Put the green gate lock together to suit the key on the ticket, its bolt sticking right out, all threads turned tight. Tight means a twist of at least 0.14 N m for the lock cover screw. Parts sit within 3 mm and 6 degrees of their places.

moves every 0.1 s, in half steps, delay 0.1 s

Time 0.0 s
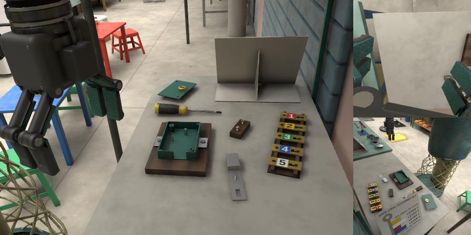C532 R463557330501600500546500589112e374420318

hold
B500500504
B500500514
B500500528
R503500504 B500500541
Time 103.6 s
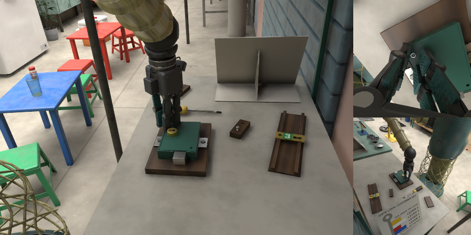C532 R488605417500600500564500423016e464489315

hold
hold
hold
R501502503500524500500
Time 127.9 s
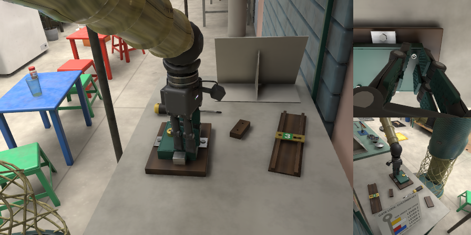C532 R499605392500600500474500403016e456492295

R499500493500400500500e499520484
R502500492500400500500
R505498494502402501500e497516487
R504500496502408501500e499518488
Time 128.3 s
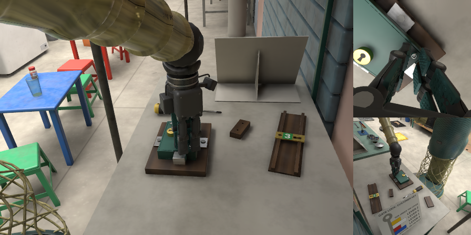C532 R499605391500600500540500408016e455495292

R502500496500442500500
R501500498500480500484
hold
hold
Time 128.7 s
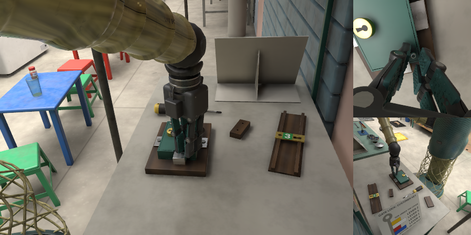C532 R499605390500600500576500435016e455497290

hold
R502498501498508499500
R498498504498544499500e501492507
R496498507498582499500e501490507
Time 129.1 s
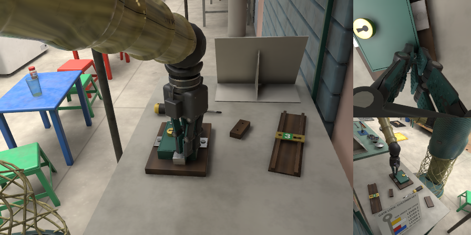C532 R499605390500600500572500430008e455496291

R498498508498598499500e503488513
R498498508500600500500e502484514
R500498509501600498500e500482513
R500498509499600497500e501480516
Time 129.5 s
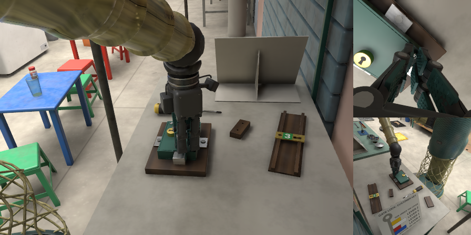C532 R498605391499600500516500401008e456494293

R502498510498602499500e504480520
R504498509498602499500e504480520
R505498507498604499500e502480519
R507498508498604499500e501478521
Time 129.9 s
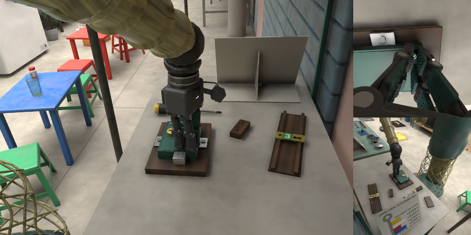C532 R499605393500600500443500418008e457490297

R508498506498604499500e501476521
R509498504499606497500e499474520
R510498503499604497500e498474521
R511498501498604499500e498474521
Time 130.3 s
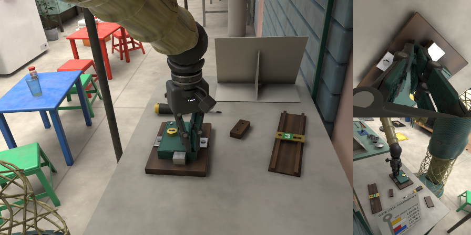C532 R500605394499600500401499484008e457485301

R509498500498604499500e498472521
R510498498499604497500e496470525
R509498496499604497500e495468524
R509498496498606499500e494466526
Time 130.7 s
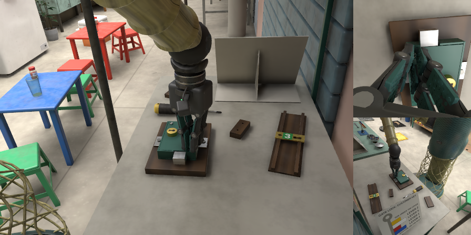C532 R502605393499600500419499559008e457480306

R507498495498608499500e494464530
R504498493498608499500e491462531
R502498492498610499500e489458535
R500498491498610499500e489456539
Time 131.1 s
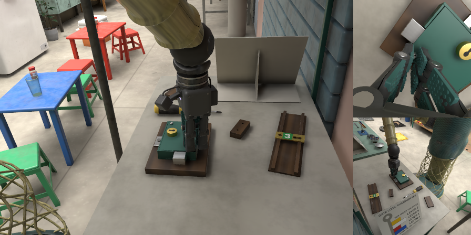C532 R503605392500600501499499600008e455470314

R497498492498608499500e489456544
R496498494498606499500
R497498496498574499500e490468538
R500498500498528499500
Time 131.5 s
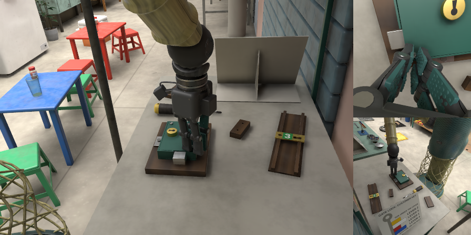C532 R503605390500600500570500571008e453462323

hold
hold
R504498506502454501510
R506496510502406501508e512540454
